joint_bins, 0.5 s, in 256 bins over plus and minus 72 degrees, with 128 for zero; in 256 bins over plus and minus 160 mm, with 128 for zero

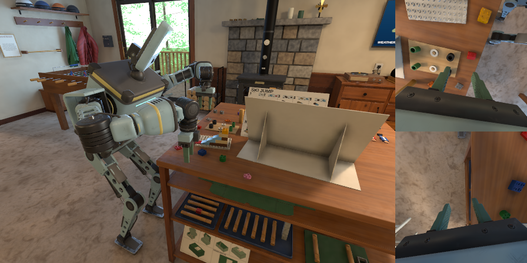R joints 129 41 -89 103 -84 94 -129, 519 -194 99, 0 1 -100, -18 98 1, 50. L joints 154 66 -105 128 108 -93 152, 396 290 148, 0 0 -100, -100 -2 0, 50. Torso joints 318. Base. Camera 836 -814 540, -37 82 -43, 91 41 0

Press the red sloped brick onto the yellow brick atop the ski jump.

128 128 128 128 128 128 128 117 128 128 128 128 128 128 128 117 128 127 72 128
